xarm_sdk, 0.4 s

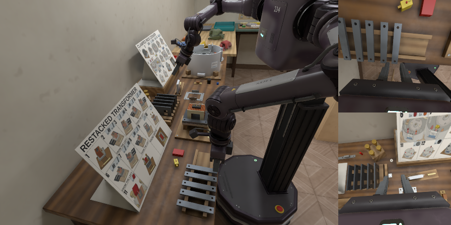R 501 -272 193, 48 -13 -87, -27 -96 0, 35. L 369 311 60, 0 0 -100, -28 -96 0, 28. Base. Camera 514 775 629, 3 -82 -57, -100 0 -6
right.set_servo_cartesian([500.5, -272.0, 193.3, -179.9, -30.1, -15.8])
right.set_gripper_position(269)
left.set_servo_cartesian([369.5, 310.5, 60.3, -179.9, 0.2, -16.4])
left.set_gripper_position(220)
base.move(0.0, 0.0, 0.0)

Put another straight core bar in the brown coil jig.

right.set_servo_cartesian([500.4, -271.9, 192.7, -179.9, -30.0, -15.8])
left.set_servo_cartesian([369.2, 310.4, 53.0, -179.9, 0.2, -16.4])
base.move(0.1, 0.1, 0.0)
